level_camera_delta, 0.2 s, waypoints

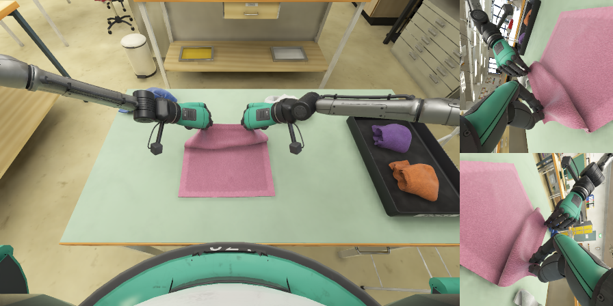R 75 502 430, -4 87 50, -100 -3 -2, 0, tips 16 35 125, 22 49 125, 5 50 126, -13 46 122, -28 49 109. L -93 500 431, 6 86 51, -100 5 2, 0, tips 16 -34 125, 21 -50 126, 8 -48 125, -13 -47 121, -28 -49 109. Base. Head 0 54. Camera 1372, 0 84 54, 100 0 0

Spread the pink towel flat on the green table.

R499505521491500501500t505541477i496477488m499487492r500501500l500500500 L499505523491500501500t504458477i497524487m498511494r500500500l500500500 B500500500
